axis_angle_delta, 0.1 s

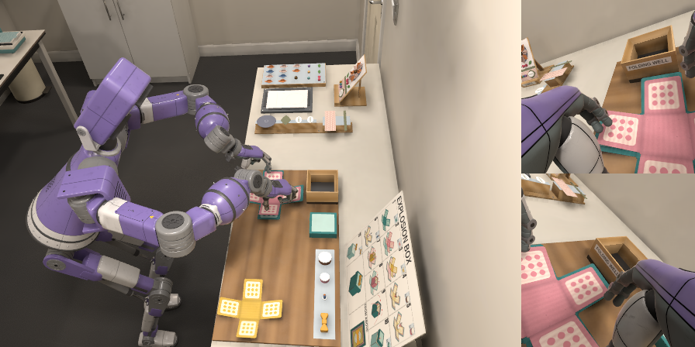R 624 -65 71, -4 9 -100, 91 42 0, 71, tips 15 3 124, 23 90 126, 7 90 125, -10 41 66. L 555 80 71, 4 -9 -100, -91 -42 0, 71, tips 15 -4 124, 24 -90 125, 6 -90 125, -10 -41 66. Base. Camera 635 -1116 1269, -4 71 -71, 99 -4 -10

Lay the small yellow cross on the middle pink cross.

right position: 0.0 0.0 0.0; rotation: -0.13 0.19 0.97 0.3; gripper: 7.1; thumb: 0.0 0.0 0.0; index: 0.0 -0.1 0.0; middle: 0.0 0.0 0.0; ring: 0.0 0.0 0.0
left position: 0.0 0.0 0.0; rotation: 0.38 0.54 -0.75 0.2; gripper: 7.1; thumb: 0.0 0.0 0.0; index: 0.0 0.0 0.0; middle: 0.0 0.0 0.0; ring: 0.0 0.0 -0.1
